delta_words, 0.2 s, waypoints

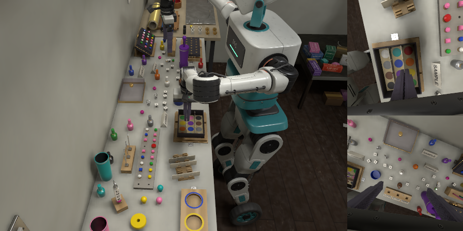R -32 768 1372, 0 100 0, -17 0 99, 128. L 63 964 1009, 0 100 0, -100 0 3, 1. Base. Camera 1029, 0 69 73, 100 0 0

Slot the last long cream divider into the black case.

R right 0 L down 7 tipaway 0 close 1
